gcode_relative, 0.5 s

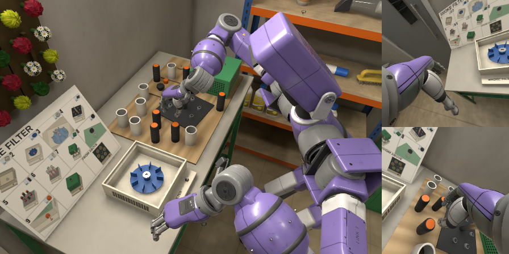R 494 -231 143, 3 -2 -100, 75 -65 4, 35, tips 15 22 124, 24 72 126, 7 72 126, -10 40 66. L 504 253 202, 0 0 -100, -100 0 0, 96, tips 15 12 123, 21 -106 124, 4 -106 125, -13 -107 122. Base. Camera 536 566 882, -11 -69 -72, -99 11 4

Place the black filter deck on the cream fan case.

T1 G91 G1 X-51.6 Y-107.6 Z18.1 A-0.8 B-0.1 C17.3 S35.4
